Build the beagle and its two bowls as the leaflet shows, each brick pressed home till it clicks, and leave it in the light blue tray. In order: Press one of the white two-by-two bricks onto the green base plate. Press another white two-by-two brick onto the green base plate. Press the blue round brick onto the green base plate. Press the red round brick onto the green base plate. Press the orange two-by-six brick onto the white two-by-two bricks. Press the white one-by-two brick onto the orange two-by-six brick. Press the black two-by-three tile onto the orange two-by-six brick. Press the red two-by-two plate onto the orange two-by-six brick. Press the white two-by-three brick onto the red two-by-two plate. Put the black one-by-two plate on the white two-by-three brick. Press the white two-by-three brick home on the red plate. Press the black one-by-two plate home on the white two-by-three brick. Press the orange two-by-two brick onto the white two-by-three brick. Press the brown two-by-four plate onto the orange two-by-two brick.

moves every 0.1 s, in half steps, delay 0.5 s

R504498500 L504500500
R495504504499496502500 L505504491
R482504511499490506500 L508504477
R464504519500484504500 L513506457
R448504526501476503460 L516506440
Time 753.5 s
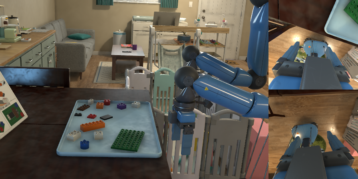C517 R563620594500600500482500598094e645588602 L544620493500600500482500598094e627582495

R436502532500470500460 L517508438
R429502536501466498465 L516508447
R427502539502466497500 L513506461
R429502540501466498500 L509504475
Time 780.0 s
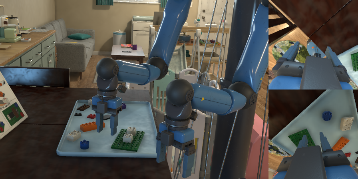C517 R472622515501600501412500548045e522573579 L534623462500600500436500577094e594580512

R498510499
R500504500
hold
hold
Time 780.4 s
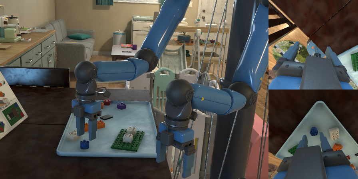C517 R462625511500600500419500558045e513565572 L534623462500600500436500577094e594580512

hold
R500510500500496500500
R502518501500494500500
R502522501
R502520501
R500514500
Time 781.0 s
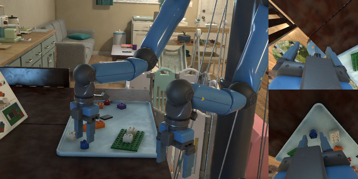C517 R462626511500600500419500559045e513565572 L534623462500600500436500577094e594580512

R500508500
hold
hold
R500500500500500500474
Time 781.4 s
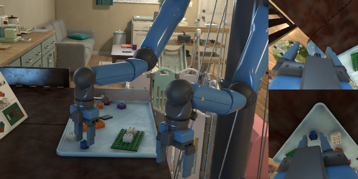C517 R462630511500600500418500557045e513565572 L534623462500600500436500577094e594580512

hold
hold
hold
hold
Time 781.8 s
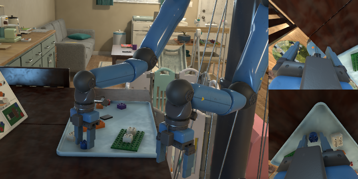C517 R462632511500600500418500557045e513565572 L534623462500600500436500577094e594580512

hold
hold
hold
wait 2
R508484502500498500500
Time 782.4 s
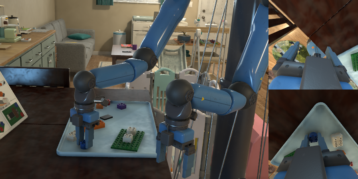C517 R462632511500600500418500557030e513565572 L534623462500600500436500577094e594580512

R522470501500494500500
R554470498500486500500
R586480498500476500500
R603488501501472498500
R610494500501470498500
R607496498501470498500
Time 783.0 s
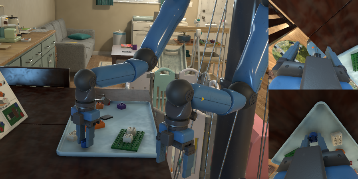C517 R464629511500600500417500555030e515567573 L534623462500600500436500577094e594580512

R599498499501472498500
R582504501500478500500
R564512500500482500500
R537514500
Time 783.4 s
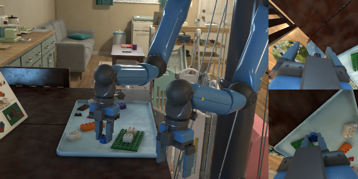C517 R485625511500600500407500538030e527575579 L534623462500600500436500577094e594580512

R513516501
R503510499
R500504500500498500500
hold
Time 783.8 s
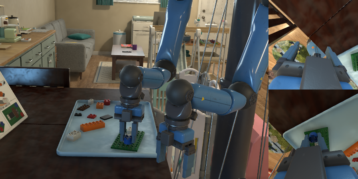C517 R504627511500600500402500520030e536579583 L534623462500600500436500577094e594580512

R500500500
hold
hold
R502500501
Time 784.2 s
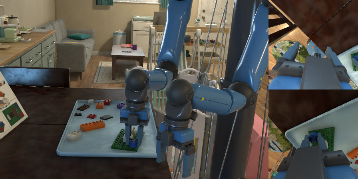C517 R505629511500600500402500519030e537580584 L534623462500600500436500577094e594580512

R502500501500502500500
R502502501
R500504500
R500506500
R500504500
hold
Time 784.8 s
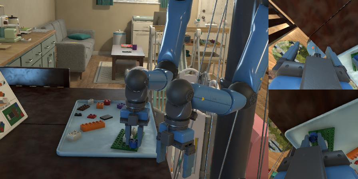C517 R505629511500600500402500519030e537580584 L534623462500600500436500577094e594580512

hold
R500510500
R500514500
R500516500
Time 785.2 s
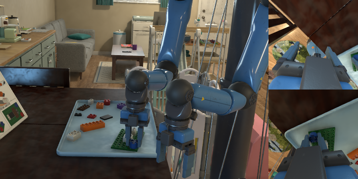C517 R505629511500600500402500520030e537580584 L534623462500600500436500577094e594580512

R500516500
hold
hold
hold
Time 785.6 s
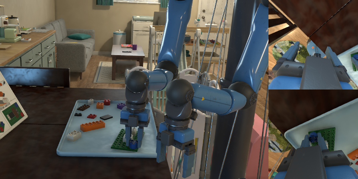C517 R505630511500600500402500520030e537580584 L534622462500600500436500577094e594580512

R500508500
R500502500500500500514
R500500500
hold
hold
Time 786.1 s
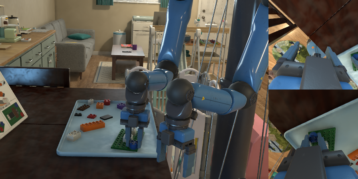C517 R505630511500600500402500520030e537579583 L534622462500600500436500577094e594580512

hold
hold
hold
hold
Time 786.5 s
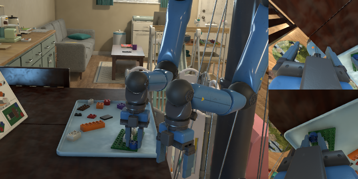C517 R505630511500600500402500520041e537580584 L534623462500600500436500577094e594581512

R500496500 L500496500
R502482501e500482500 L500482500e500482500
R502466501e500464500 L500466500e500464500
R500458500e500456500 L502458501e500456500
R501462503e500460500 L502462501e502462501
R499474502e500472500 L500474500e500472500
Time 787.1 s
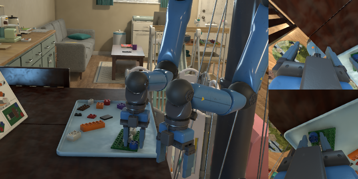C517 R505630511500600500402500520044e537580584 L534622462500600500436500577094e594580512

R500490500 L500490500
hold
hold
hold
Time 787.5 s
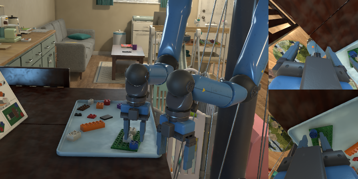C517 R505621511500600500402500520044e537571584 L534613462500600500436500577094e594572512

hold
R495500520500498500500
R488500541
R480500567500496500500
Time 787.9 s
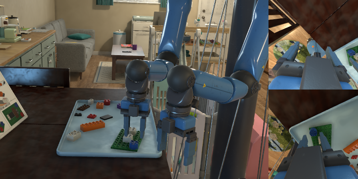C517 R505621511500600500402500520044e537570584 L534613462500600500436500577094e594571512

R476500587500492500491
R472502602500492500500
R470502605500494500500
R469502607500494500500
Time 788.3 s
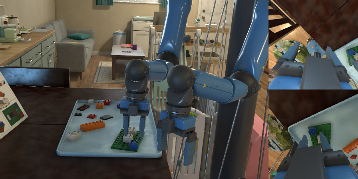C517 R503620517500600500402500518044e538571587 L534613462500600500436500577094e594571512

R470502605502492501500
R470502605502492501500
R470502605503492499500
R469502607503492499500
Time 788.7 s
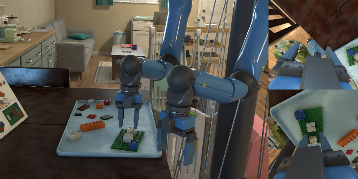C517 R497621539500600499401500513036e542576602 L534613462500600500436500577094e594571512

R469502607502492501500
R469502607502492501500
R469502607502492501500
R468502606502494501500
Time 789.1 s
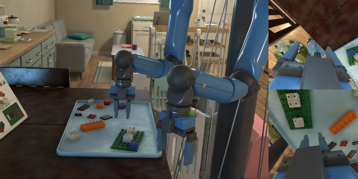C517 R491621560500600500400500507035e548578614 L534613462500600500436500577094e594571512

R468502606502494501500
R468500606502492501500
R468502606502492501500
R470502602502492501500
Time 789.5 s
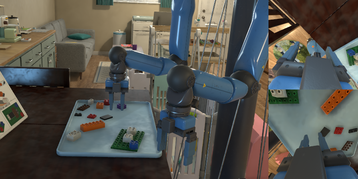C517 R484622586500600500400500500035e554578619 L534613462500600500436500577094e594571512

R471502596502494501500
R475508580502494501500
R482512561
R487514534
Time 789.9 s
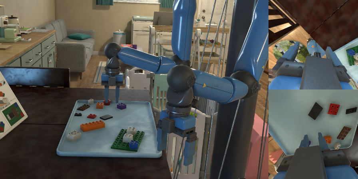C517 R478622606500600499400500496035e556578619 L534613462500600500436500577094e594571512

R495516513
R500512504
R500504500502498501500
hold
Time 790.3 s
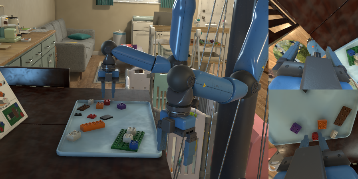C517 R473624624500600499400500491035e552578618 L534613462500600500436500577094e594571512

R500500500500500500500
hold
hold
hold
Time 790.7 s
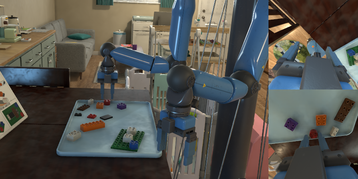C517 R473626625500600500400500491035e552578618 L534613462500600500436500577094e594571512

R499500502500500500510
R499504502
R499508502
R500510500
R500510500
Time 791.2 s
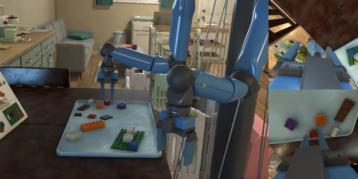C517 R473626626500600500400500491035e552578618 L534613462500600500436500577094e594571512

R500512500
R500510500
hold
hold
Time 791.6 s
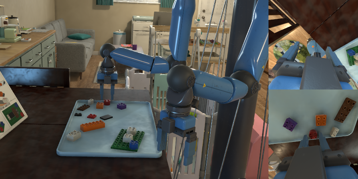C517 R472628626500600500400500491045e551578618 L534613462500600500436500577094e594571512

R502500501500500500473
hold
R500500500
hold
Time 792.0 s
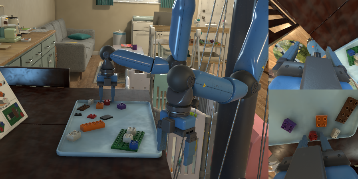C517 R472630626500600500400500491045e552578618 L534613462500600500436500577094e594571512

hold
hold
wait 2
R501480498
R503462490
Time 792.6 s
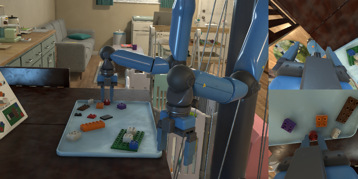C517 R472630626500600500400500491030e552578618 L534613462500600500436500577094e594571512

R507460460500502500500
R512466426500506500500
R516476403500508500500
R516488394498508499500
R516498392498508499500
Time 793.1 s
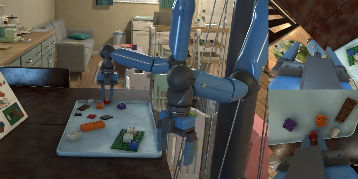C517 R473624624500600500400500491030e552578618 L534613462500600500436500577094e594571512

R515502389498508499500
R517504390498508499500
R516502392498508499500
R516502392498508499500
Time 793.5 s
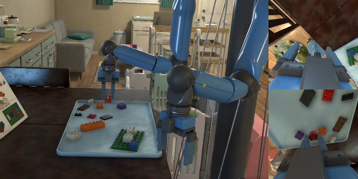C517 R476620606500600501400500496030e553578618 L534613462500600500436500577094e594571512

R517502390497508501500
R517502390497508501500
R515504389498508499500
R515504389498510499500
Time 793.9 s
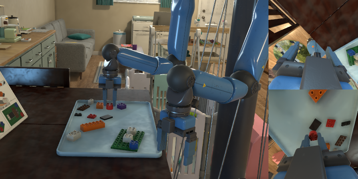C517 R479621579500600501400500503030e549578617 L534613462500600500436500577094e594571512

R517502390498510499500
R517502390498508499500
R516502392498508499500
R515502396497508501500
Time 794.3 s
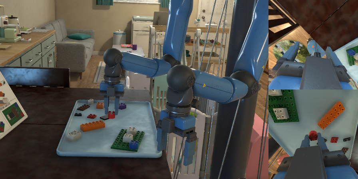C517 R483622555500600501400500509030e542577609 L534613462500600500436500577094e594571512

R514502402499506502500
R512506417500506500500
R509512436
R504516465497502501500
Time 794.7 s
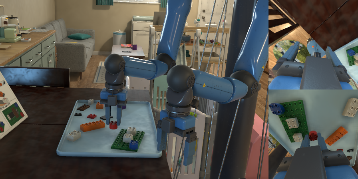C517 R486622534501600501401500514030e535574596 L534613462500600500436500577094e594571512

R501514489497502501500
R501510498
hold
hold
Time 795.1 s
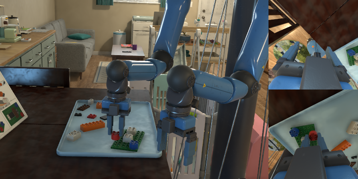C517 R489624516500600501402500518030e531568583 L534613462500600500436500577094e594571512

hold
hold
R502500504
R503502506
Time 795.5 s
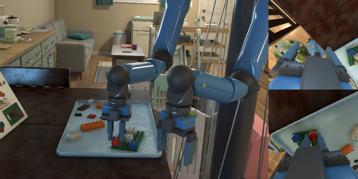C517 R489626514500600500402500519030e531568582 L534613462500600500436500577094e594571512

hold
R500502500
R500504500
R500504500
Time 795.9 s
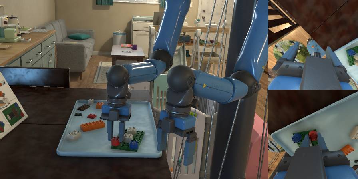C517 R489627514500600500402500519030e531568583 L534613462500600500436500577094e594571512

R500504500
R500506500
hold
hold
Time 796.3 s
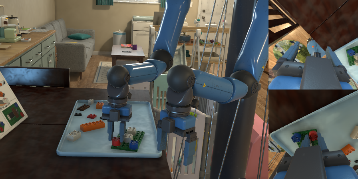C517 R490627515500600500402500519030e531568583 L534613462500600500436500577094e594571512

hold
R500510500
R500516500
R500518500
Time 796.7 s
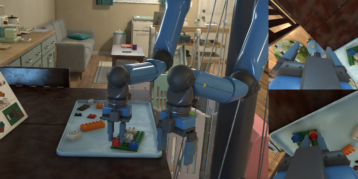C517 R490627515500600500402500519030e531568583 L534613462500600500436500577094e594571512

R500518500
hold
hold
hold
R500510500
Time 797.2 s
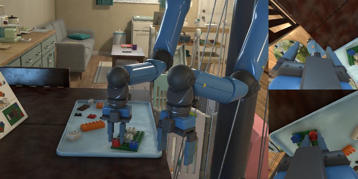C517 R490628515500600500402500519030e531568583 L534613462500600500436500577094e594571512

R500502500501500498515
R500500500
hold
hold
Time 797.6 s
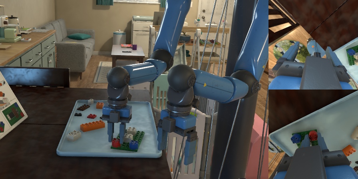C517 R490628515500600500402500519030e531568583 L534613462500600500436500577094e594571512

R502500501
hold
hold
hold
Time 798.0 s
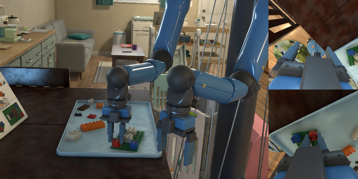C517 R489628514500600500402500519030e531568583 L534613462500600500436500577094e594571512

R497484505500504500500
R490470513500508500500
R480472532500518500500
R468482548500528500500
R462492559500532500500
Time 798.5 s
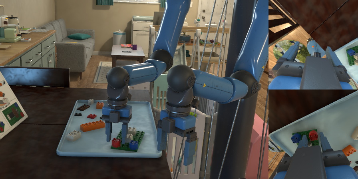C517 R490628515500600500402500519045e531568583 L534613462500600500436500577094e594571512

R459496564502536501500
R456498565502536501500
R457500563500536500500
R458500561500536500500
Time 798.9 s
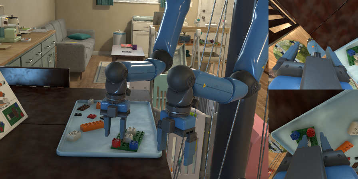C517 R486623519500600500404500529045e530570587 L534613462500600500436500577094e594571512

R460500562500536500500
R459500560502534501500
R463500557502532501500
R469506547500526500500
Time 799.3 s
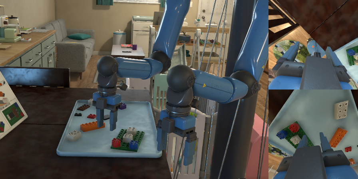C517 R477622533500600500416500554045e530572594 L534613462500600500436500577094e594571512

R478512536500520500500
R486514520502512501500
R494514506
R500510500
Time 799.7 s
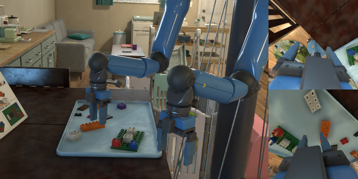C517 R467622548500600500435500576045e528573599 L534613462500600500436500577094e594571512

hold
hold
hold
hold
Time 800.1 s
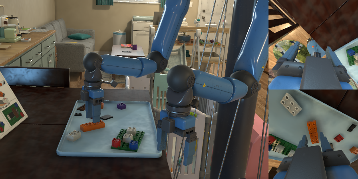C517 R464625553500600500443500582045e528573600 L534613462500600500436500577094e594571512

R502510501
R502522501
R502526501
R502522501
R502516501
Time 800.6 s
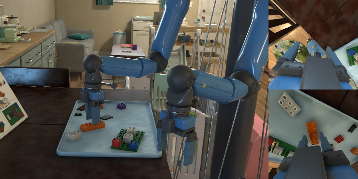C517 R464626553500600500443500582045e528573600 L534613462500600500436500577094e594571512

R500508500
R500502500
R500500500
R500500500498500499474
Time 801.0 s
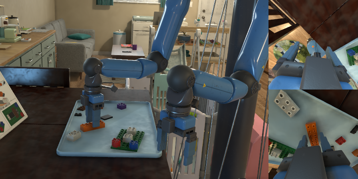C517 R464631553500600500443500582045e528573601 L534613462500600500436500577094e594571512

hold
hold
hold
hold
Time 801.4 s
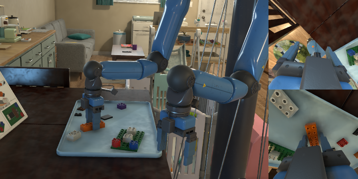C517 R464632553500600500443500582045e528573601 L534613462500600500436500577094e594571512

hold
hold
hold
R507488495500496500490
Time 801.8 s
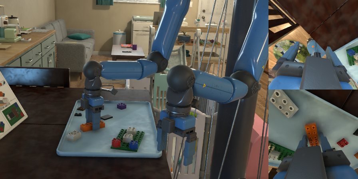C517 R464632553500600500443501582034e528573601 L534613462500600500436500577094e594571512

R518476489500490500500
R533476482500480500500
R549482475500472500500
R557482468500468500500
R561482466500464500500
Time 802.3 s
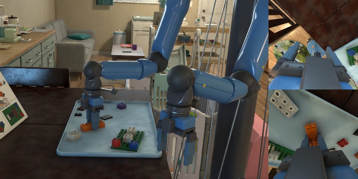C517 R464631553500600500442501582031e528573601 L534613462500600500436500577094e594571512

R561482466500464500500
R561482466501464498500
R559482465501464498500
R560484467500464500500
